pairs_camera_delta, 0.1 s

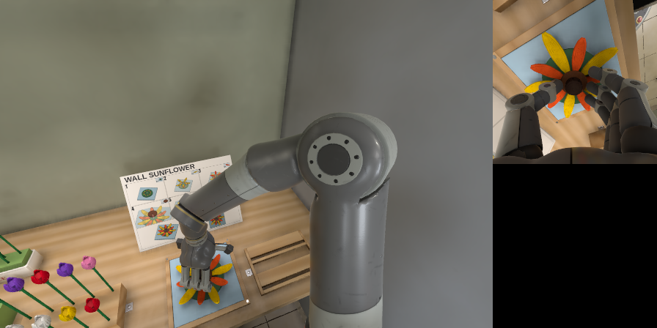R -141 355 676, -1 83 55, -16 54 -83, 43, tips 0 -35 176, 30 32 178, 0 32 178, -30 32 178. Base. Camera 752, 0 -80 -60

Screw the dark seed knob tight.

position x=-1 y=-1 z=+2 rotation rx=+0.0 ry=-21.6 rz=-16.1 grip=-1 thumb thumb_x=+0 thumb_y=+0 thumb_z=+0 index index_x=+0 index_y=+0 index_z=+0 middle middle_x=+0 middle_y=+0 middle_z=+0 ring ring_x=+0 ring_y=+0 ring_z=+0
